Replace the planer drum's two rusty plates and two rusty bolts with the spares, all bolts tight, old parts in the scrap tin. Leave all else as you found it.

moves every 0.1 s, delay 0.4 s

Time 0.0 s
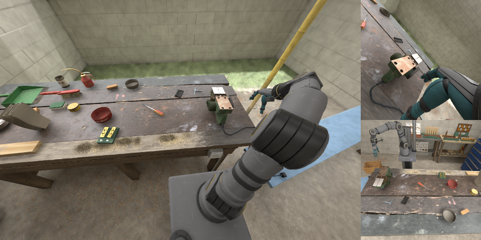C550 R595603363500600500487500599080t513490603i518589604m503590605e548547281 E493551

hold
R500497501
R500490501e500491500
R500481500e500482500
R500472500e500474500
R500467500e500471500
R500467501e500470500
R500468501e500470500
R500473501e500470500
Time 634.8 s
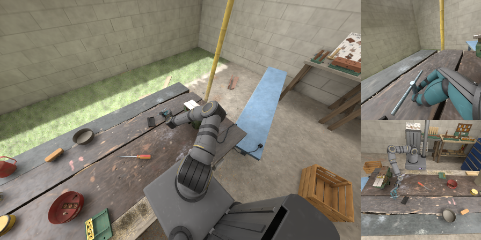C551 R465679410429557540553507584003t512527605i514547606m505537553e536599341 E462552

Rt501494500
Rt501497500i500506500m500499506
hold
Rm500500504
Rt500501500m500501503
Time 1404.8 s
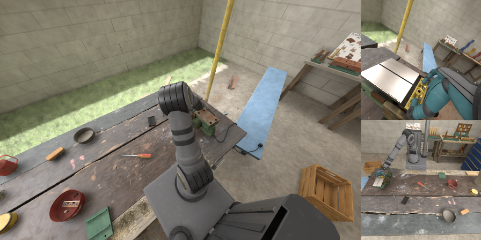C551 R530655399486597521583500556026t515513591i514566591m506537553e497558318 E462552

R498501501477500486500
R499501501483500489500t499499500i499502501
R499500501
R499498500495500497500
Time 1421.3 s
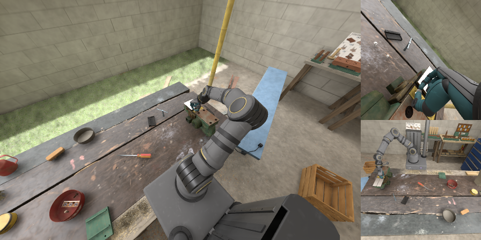C551 R524653396509599490437514577002t515527590i515547591m505536557e550567314 E462552

R500501500504543494500
R500501500504549494500
R501500500505551494500e424472503
R501499500505551494500
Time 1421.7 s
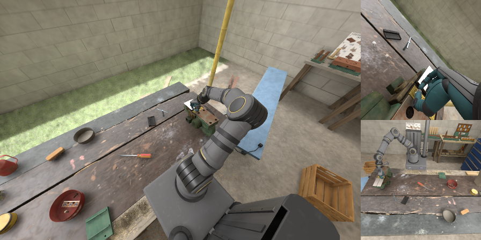C551 R524653396509599490442514580002t515528590i515547592m505536557e549567314 E462552

R501499500506551494500m500501499
R501498500506550494500m500500499
R501498501506538495500t500501500i500499500m500500499
R501498501504524496500t500499500i500501500m500499501
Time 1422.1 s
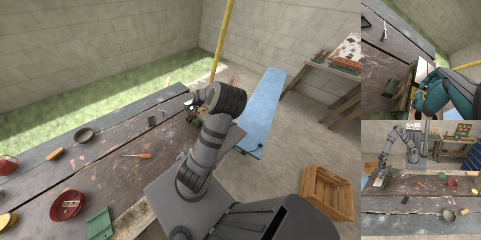C551 R524654396510599487488514598002t514527589i516547591m505536557e531556314 E462552

hold
Rt500497499i500502499m500500501
Rt500497500i500503500
Rt500498500i499503499
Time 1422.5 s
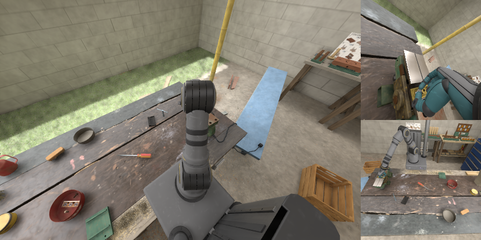C551 R525653395509599488535508593002t514527590i515548591m505537556e512554315 E462552

Ri499504501m500500503
Rt500500501m500500504
Rm500500504
Ri500501500m500500502
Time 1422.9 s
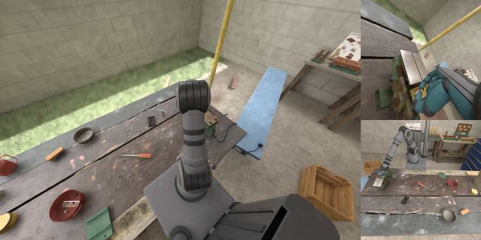C551 R525653396510599489541506591006t514525589i515550591m505536557e508554316 E462552

Rt501500500m500500502
hold
hold
R500492501
R499484502
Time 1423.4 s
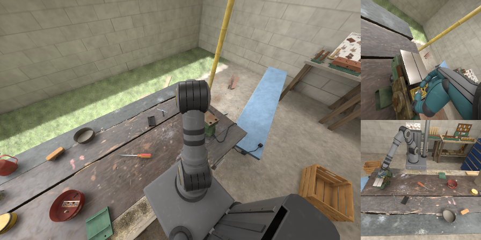C551 R525653396510599488541506591007t514525590i515554591m505536562e508554316 E462552

R499479503
R499479503
R499484502
hold
hold
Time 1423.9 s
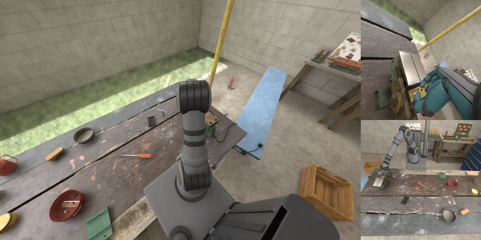C551 R524651396510599489541506591007t515525590i515554591m505536562e509554315 E462552

hold
hold
hold
hold
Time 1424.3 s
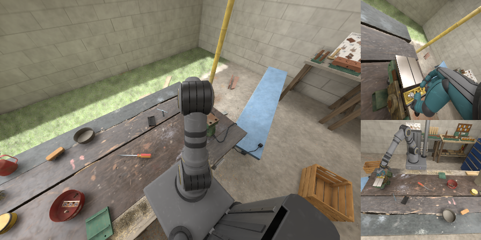C551 R524646396510599488540506591007t515525590i515554591m505536562e510553313 E462552

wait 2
R487497498501507500500
R474496495502516501500
R457500492504526502500
R446508490505532503500
R442525491506534503500e469515516
R443541492506533502500
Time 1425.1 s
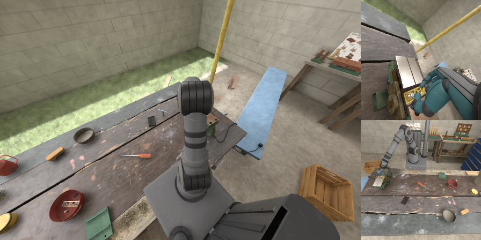C551 R523645396510599489543506590007t515525590i515554591m505536562e509552312 E462552

R446554491506532501500
R448560490505530501500
R451561487505528501500
R455558486505526500500
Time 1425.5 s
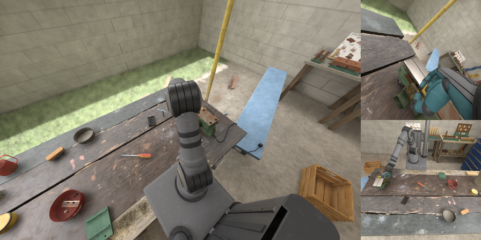C551 R508649393503600491569504572007t515525590i515554591m505536562e502554313 E462552

R463549487505522500500
R472538490504517500500
R483523493
R491512496
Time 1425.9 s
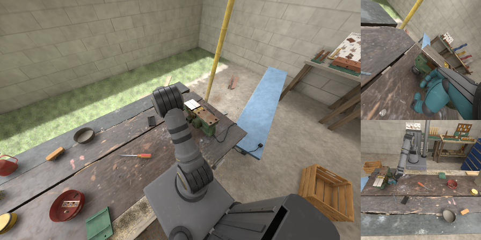C551 R492666390500600496588502548007t515525590i515554591m505536562e490564322 E462552

hold
R499501500500501500500
hold
hold
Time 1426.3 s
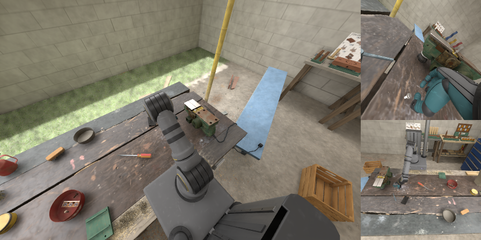C551 R484678387500600500595500532007t515525590i515554591m505536562e481574326 E462552

hold
R500500500
hold
hold
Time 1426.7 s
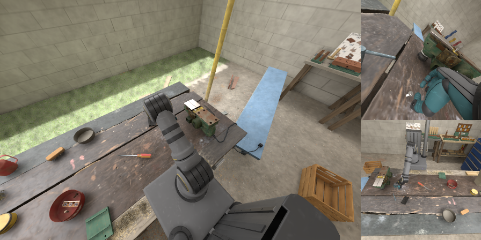C551 R483678387500600500595500531007t515525590i515554591m505536562e480575326 E462552

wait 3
R500507502
R499515503
R499520503
R499520503
R500514501
hold
hold
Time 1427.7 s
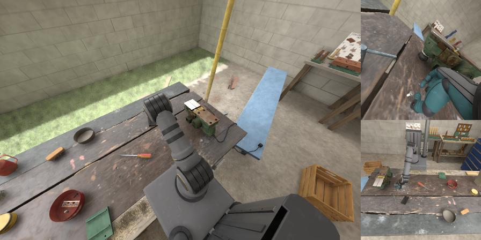C551 R483680387500600500595500531007t515525590i515554591m505536562e480576327 E462552

hold
hold
hold
hold
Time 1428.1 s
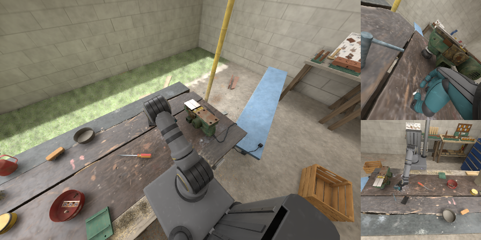C551 R483685388500600500595500531007t515525590i515554591m505536562e479580328 E462552

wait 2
Rt500502500i500498500
Rt500505500i501495500
hold
Ri501495500
Ri500495500
Rt500497500i500499500
Rt500500499i500498499m500500498
Rm500500497
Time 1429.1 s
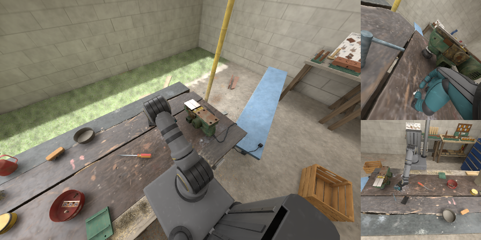C551 R483685388500600500595500531002t515528590i515550591m505536562e479580328 E462552

Rt500503499i500497499
Rm500500497
hold
Rm500500498
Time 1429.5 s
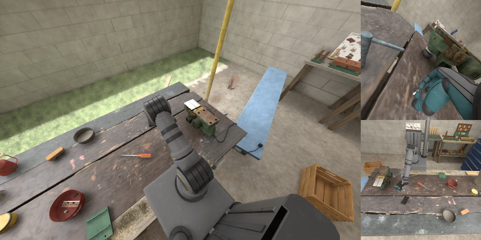C551 R483685388500600500595500531002t515527590i516548592m505536562e479580328 E462552

Rm500501498
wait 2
R501489501
R502478501
R504470501501497501500
R507469501501493502500
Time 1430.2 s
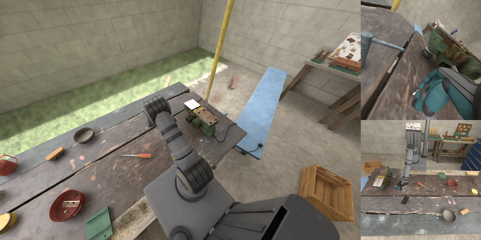C551 R482685388500600500595500531002t515527590i515548592m505537557e479580328 E462552

R510469502502489502500
R512469503502486503500
R515467504502484503500e521468483
R516465504503483503500e524468482
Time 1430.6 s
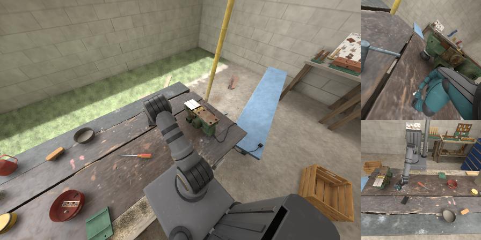C551 R483680388500600500595500531002t515527590i515548592m505537556e480577327 E462552

R517464504503482503500
R517463504503482503500
R517463504503482503500
R517464504503482503500
